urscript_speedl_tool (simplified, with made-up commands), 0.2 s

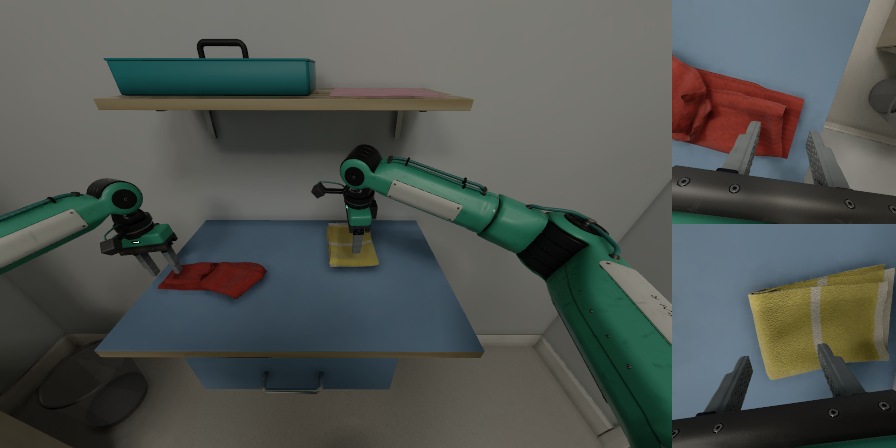R 49 371 499, -1 98 18, -7 -18 98, 70. L -435 430 439, 11 99 0, -99 11 -5, 49. Base. Head 0 33. Camera 1284, 0 55 83, 100 0 0

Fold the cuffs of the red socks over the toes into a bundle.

right: speedl(in_tool([0.000, 0.000, 0.000, 0.00, 0.00, 0.00]), a=5)
right: rq_move(94)
left: speedl(in_tool([0.004, -0.001, 0.081, 0.00, 0.00, 0.00]), a=5)
left: rq_move(141)
set_base([0.000, 0.000, 0.00])
set_head([0.00, 0.00])
